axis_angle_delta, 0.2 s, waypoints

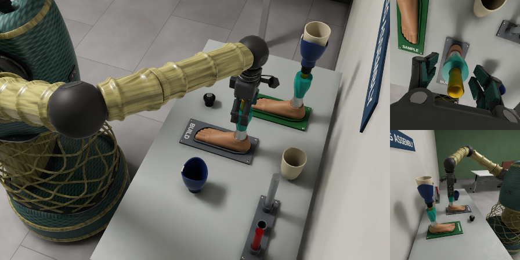R 790 -84 199, 0 0 -100, -18 -98 0, 78. Base. Camera 809 -921 1192, -12 59 -80, 98 20 0

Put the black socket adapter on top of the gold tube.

position: 0.0 0.0 3.1
base: 0.0 0.0 0.0
